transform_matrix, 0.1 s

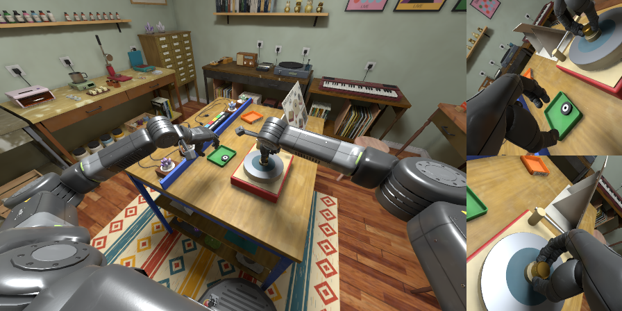R 542 70 130, 0 0 -100, 100 2 0, 21, tips 17 30 124, 24 66 125, 7 65 125, -10 40 61, -21 39 55. L 477 291 163, 31 5 -95, -83 50 -25, 44, tips 15 -17 124, 24 -77 125, 6 -76 125, -10 -40 66, -21 -39 60. Base. Camera 57 31 577, 69 25 -68, 34 -94 0
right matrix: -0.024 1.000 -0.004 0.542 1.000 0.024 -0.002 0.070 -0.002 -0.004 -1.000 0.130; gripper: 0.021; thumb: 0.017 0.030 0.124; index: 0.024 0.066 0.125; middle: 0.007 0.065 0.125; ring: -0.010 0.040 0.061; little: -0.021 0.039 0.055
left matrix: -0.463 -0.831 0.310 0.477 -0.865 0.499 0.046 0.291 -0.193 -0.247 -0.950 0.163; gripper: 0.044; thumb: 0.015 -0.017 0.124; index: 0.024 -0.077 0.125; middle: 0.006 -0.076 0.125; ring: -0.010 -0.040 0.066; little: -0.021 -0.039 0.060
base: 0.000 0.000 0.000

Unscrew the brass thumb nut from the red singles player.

right matrix: -0.497 0.868 -0.001 0.542 0.868 0.497 -0.004 0.069 -0.003 -0.003 -1.000 0.131; gripper: 0.006; thumb: 0.015 0.043 0.120; index: 0.023 0.059 0.123; middle: 0.006 0.058 0.123; ring: -0.010 0.040 0.058; little: -0.021 0.039 0.053
left matrix: -0.462 -0.831 0.310 0.477 -0.866 0.498 0.047 0.291 -0.193 -0.246 -0.950 0.163; index: 0.024 -0.076 0.125
